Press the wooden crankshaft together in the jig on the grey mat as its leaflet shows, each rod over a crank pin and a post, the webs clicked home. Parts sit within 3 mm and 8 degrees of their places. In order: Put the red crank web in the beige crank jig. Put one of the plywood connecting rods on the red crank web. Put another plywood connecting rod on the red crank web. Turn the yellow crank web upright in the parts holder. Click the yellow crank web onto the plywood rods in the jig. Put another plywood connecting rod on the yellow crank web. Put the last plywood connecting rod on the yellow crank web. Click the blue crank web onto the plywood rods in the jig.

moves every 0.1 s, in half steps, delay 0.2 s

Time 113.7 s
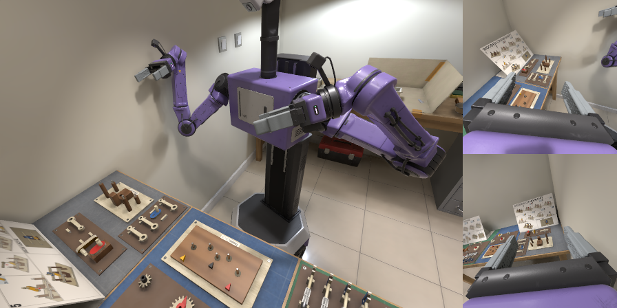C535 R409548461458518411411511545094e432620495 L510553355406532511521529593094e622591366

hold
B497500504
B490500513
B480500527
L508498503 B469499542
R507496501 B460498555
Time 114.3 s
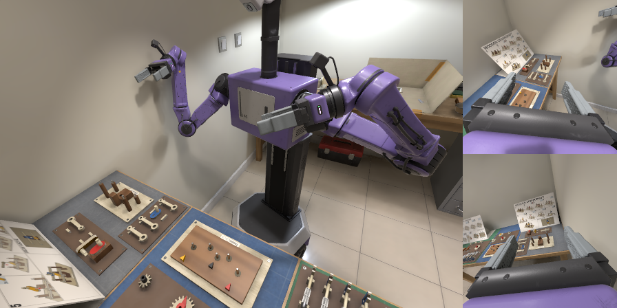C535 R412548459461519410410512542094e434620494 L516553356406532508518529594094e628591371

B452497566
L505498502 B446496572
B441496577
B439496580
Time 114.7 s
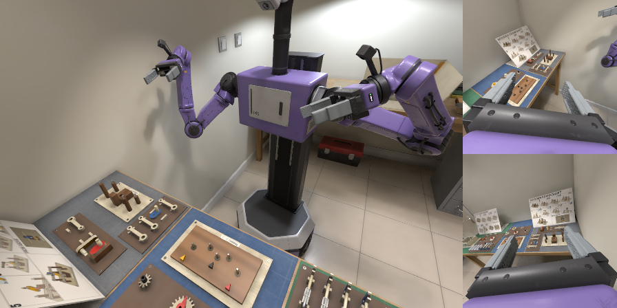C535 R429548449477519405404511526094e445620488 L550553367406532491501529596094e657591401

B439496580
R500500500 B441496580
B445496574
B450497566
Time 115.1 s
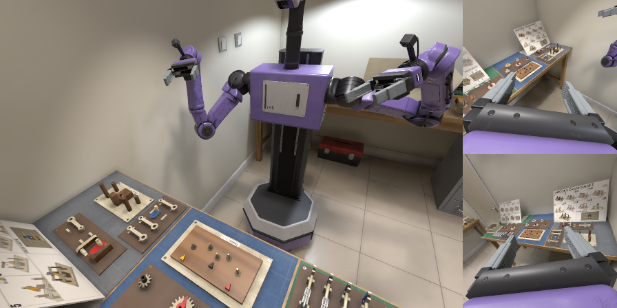C535 R453548443498518402401511504094e460620484 L589553390410532471480529593094e685592446

B458497555
R496502500 L495500498 B467498543
B477499530
R495502498 L495502494 B487499514
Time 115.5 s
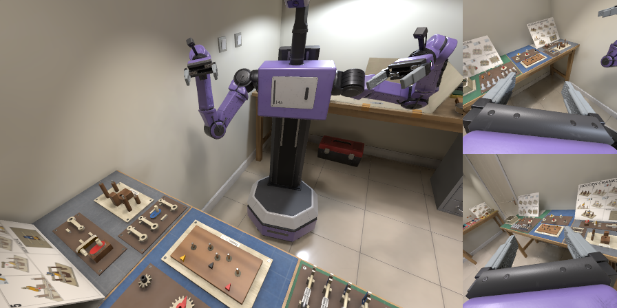C535 R472547442515518403401511487094e471620482 L615552412416532456465530589094e700592483

L493502494 B500499507
R495502498 B513499509
B527500518
B539501530
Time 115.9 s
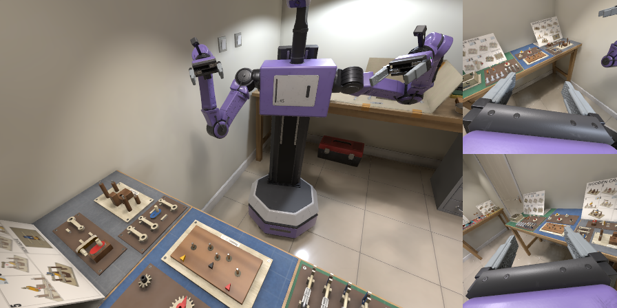C535 R474547441517518403402511484094e472620481 L617552414417532454462530588094e701591488

R503502492 L504502494 B551501538
B559502542
B566502546
B569503549
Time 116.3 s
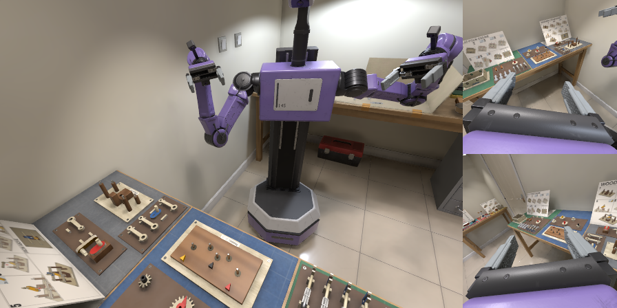C535 R478548413526518405404511476094e473620454 L623553400422532447455530584094e700591481

R501500497 B570503548
B566503547
B561503542
B553502536
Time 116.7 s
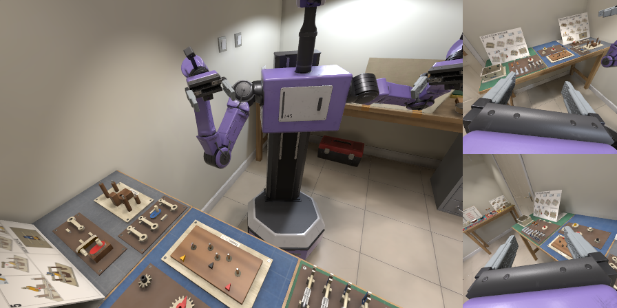C535 R488548374538519410408511463094e478620414 L634553379429532437444529578094e700591470

B543502528
B530501520
L498498505 B516501511
R498496510 B505501499
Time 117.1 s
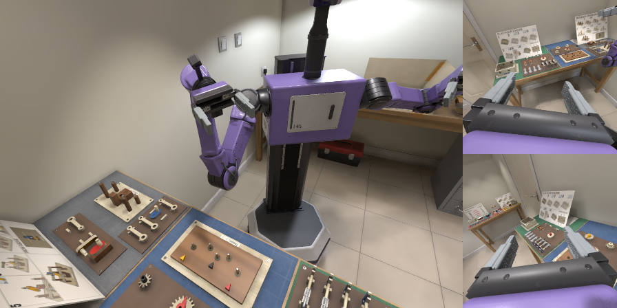C535 R498548348546519413411511455094e484620388 L643553367435532431437529572094e701591464

B502501487
L497498503 B505500475
R497502497 B508500463
R497504493 L498502490 B511500453
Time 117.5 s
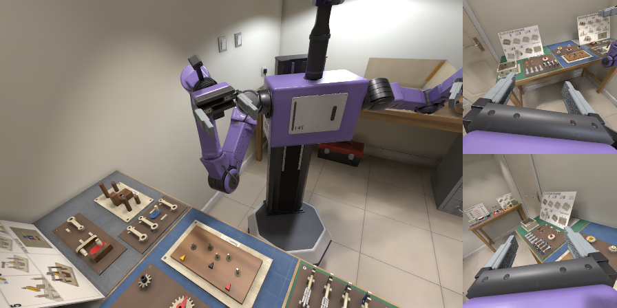C535 R496547350544518412410511457094e483620388 L641552365434532432439530574094e701591459

B513500443
L496498502 B516500434
R497500503 B517499426
B518499421
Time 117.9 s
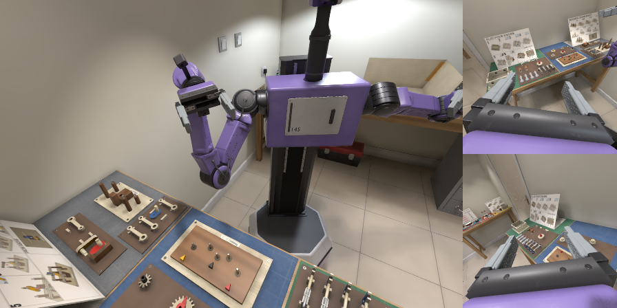C535 R480548356531518407405511471094e473620397 L626553349424532443451529582094e699591434

B519499416
L498500501 B520499415
B521499413
B520499414
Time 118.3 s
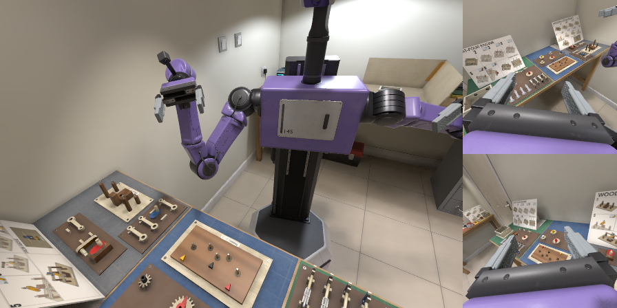C535 R459548372509518402401511493094e461620413 L600553332414532461470529591094e690591398

B519499416
B518499421
B517499428
B515499437
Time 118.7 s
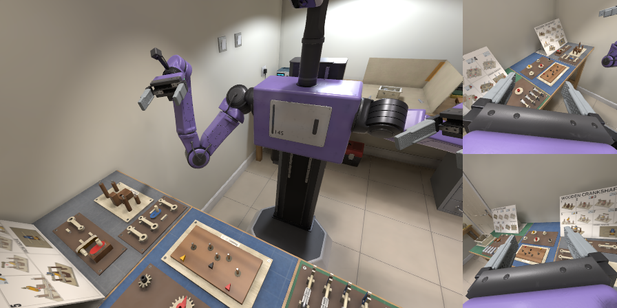C535 R442548391487519403402511516094e453620431 L570553321407532482492529595094e673591365

B513500446
B510500457
R502498499 B508500468
L504498500 B505500481
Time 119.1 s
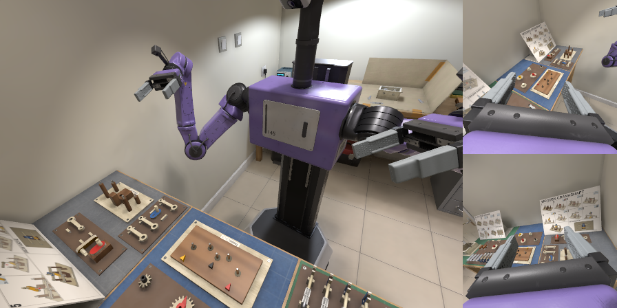C535 R433548407472519406406511531094e450620444 L548553317405532497507529595094e657591344

hold
R503500497 L504500500
hold
R502500499
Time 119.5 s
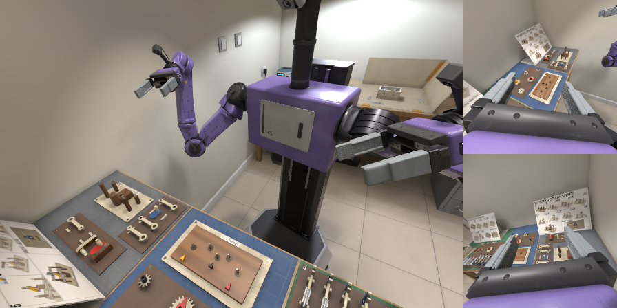C535 R431548410468519407407511534094e450620447 L543553316405532500510529595094e653591340

L500500500
hold
hold
hold
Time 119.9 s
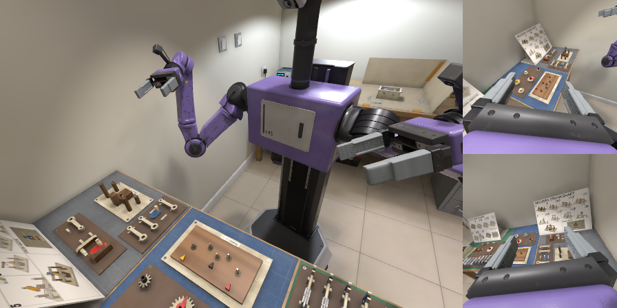C535 R431548410468518407407511534094e450620446 L544553317405532500510529595094e653591341

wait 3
R502494504498498501500
R507480510492496501500
R512462521483494501500e492482482
R519442533474490501500e488472468
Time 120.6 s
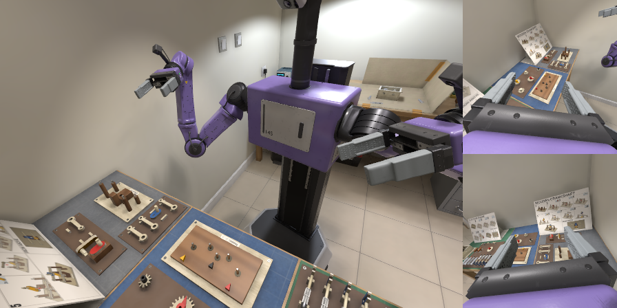C535 R431547410469518407406511533094e450620446 L544553317405532500510529595094e654591341

R530422548464484503500e485460456
R542408564457478506500e480448450
R553398584448472510500e479434444
R566394604440466514500e479422437
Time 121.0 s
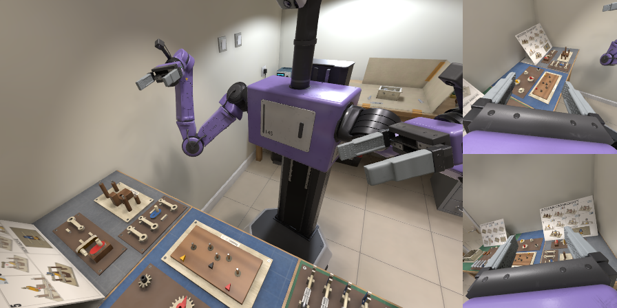C535 R435538415475504403404515526094e447614441 L544553317405532500510529595094e654591341

R577398623436460518500e481408434
R590408642432454524500e484394430
R600428659428450530500e490380434
R607454671425444538500e498368437
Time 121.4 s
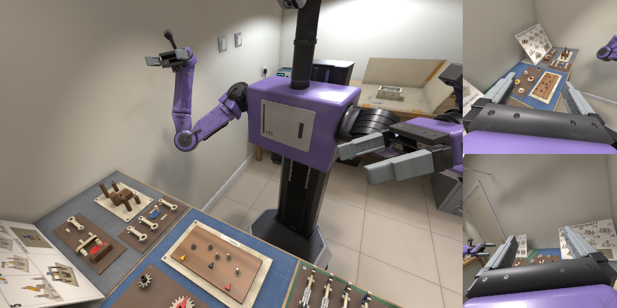C535 R445521432494471405401512502094e443600431 L544553317405532500510529595094e654591341

R609486679424442545500e506362440
R605520676425442553500e515354450
R597552667428442559500e525346458
R585582651430444564500e536342468
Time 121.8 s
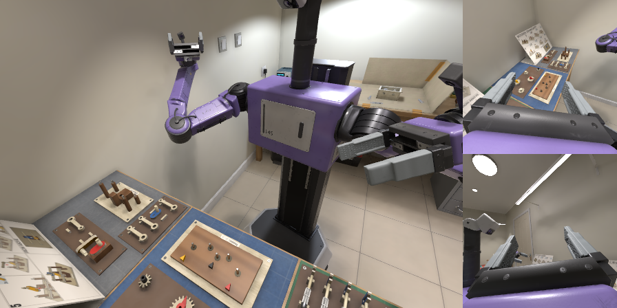C535 R463514460530438428405485473094e443579422 L544553317405532500510529595094e654592341

R569606629432448568500e545346478
R552626602433454571500e554352489
R534634572438460572500e560362497
R518634545441466570500e564372506
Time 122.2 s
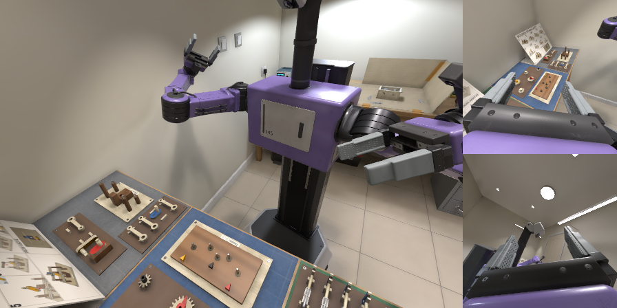C535 R476527484569435469428442461094e449555418 L544553317405532500510529595094e654591341

R506626519446470566500e568384511
R496614500451476561500e566398516
R491598484455482555500e565412517
R487580475460486548500e557428520
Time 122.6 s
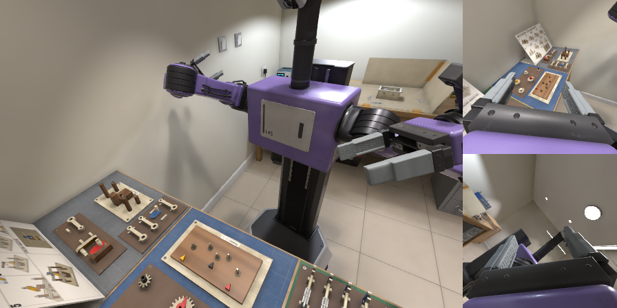C535 R479549491592462503463410475094e460535419 L544553317405532500510529595094e654591341

R485564472468490541500e550442519
R485548472475492533500e540454517
R489534476482496523500e530468513
R493518485489498514500
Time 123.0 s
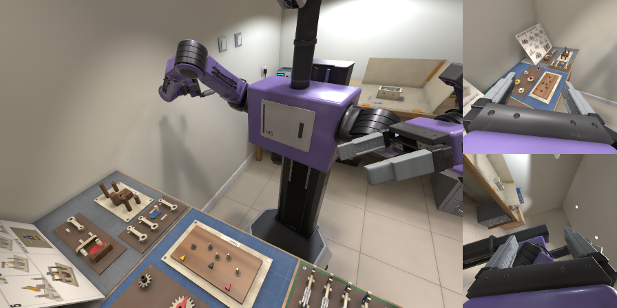C535 R477562488598489517490401494094e469525422 L544553317405532500510529595094e654591341

hold
hold
hold
hold
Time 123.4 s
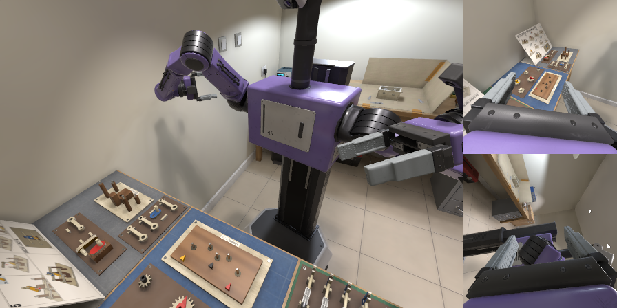C535 R476565485598499519498400501094e471522423 L544553317405532500510529595094e654591341

R498504501
R497514503501500497500
R496526506500500496500e478496525
R497540508500500491500e468494541
R497556508500498489500e459492556
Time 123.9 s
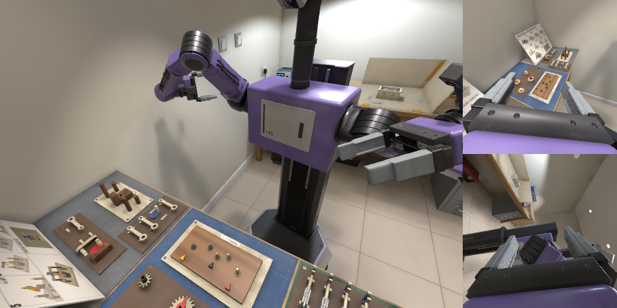C535 R476567486598497519497400501094e469522424 L544553316405532500510529595094e654591341

R499572507499498487500e448496569
R501584502497496488500e441498583
R506596495495496489500e436504597
R511606484493494490500e435512610
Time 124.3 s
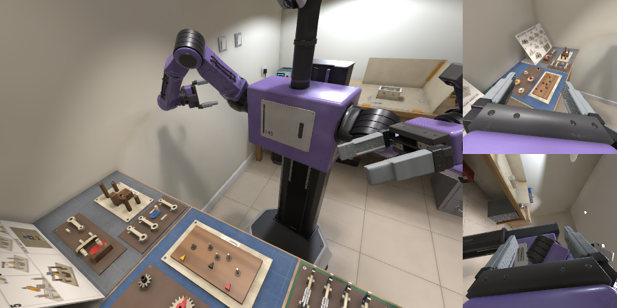C535 R475577487598491520490400501094e462522434 L544553317405532500510529595094e654591341

R517612468490494491500e436522621
R522612451485492496500e440532630
R527608433482494499500e446542634
R530598414477496503500e453552635
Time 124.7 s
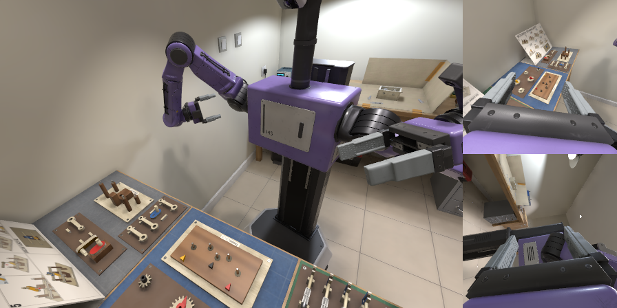C535 R477595483596486524484401505094e451525452 L544553317405532500510529595094e654591341

R531586398477502508500e461564633
R530568386474506511500e469572628
R527550379475510513500e476582622
R521530375473514514500e484586612
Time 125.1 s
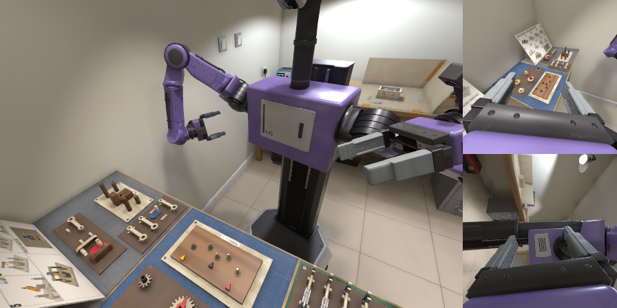C535 R482610468596491527486402517094e444535474 L544553317405532500510529595094e654591341

R514512375476518515500e493590602
R511494381477520512500e499588590
R505482393479522512500e504586577
R501472405482522508500e506578563
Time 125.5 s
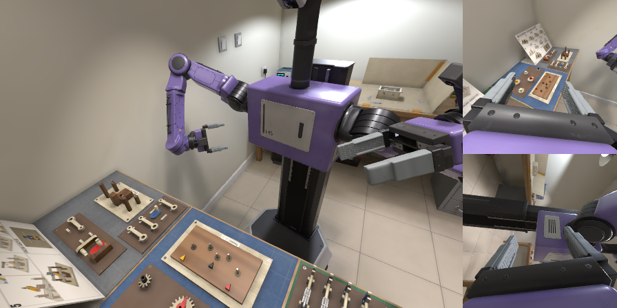C535 R485613448598502521495405531094e441549490 L544553317405532500510529595094e654591341

R495470421484522507500e509568549
R496470438486518504500e508558538
R495476454490514502500e507544530
R496482471494510501500e506530517
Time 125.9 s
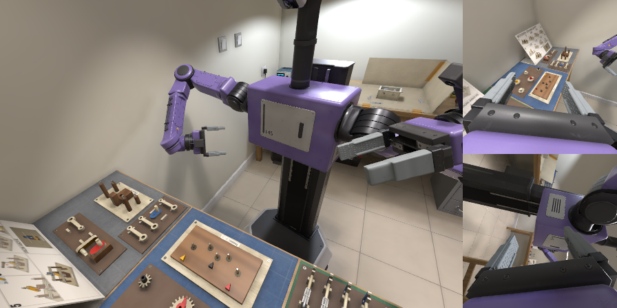C535 R485609434599508509504409541094e442561499 L544553317405532500510529595094e654591341

R497490484e503516512
hold
hold
hold
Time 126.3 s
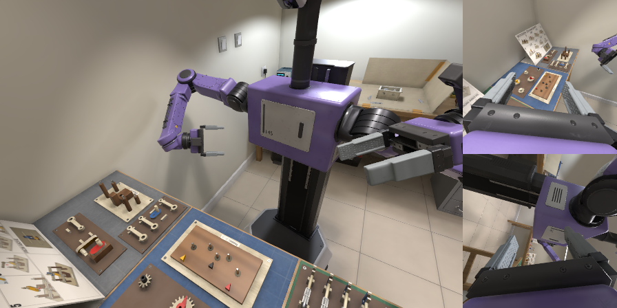C535 R484606430599509505506410543094e443564501 L544553317405532500510529595094e654591341

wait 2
R500498496502502499500
R501494487504506500500
R500488471506512499500
R498482457508518499500
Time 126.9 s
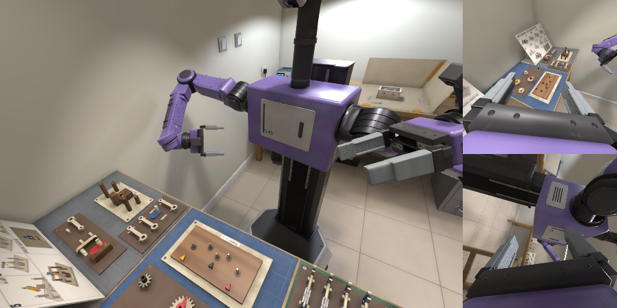C535 R484606430600509504506410542094e443564501 L544553317405532500510529595094e654591341

R498476442511526495500
R493470426513532494500e498500495
R491464412516538493500e498500495
R486458399518544492500e497502493
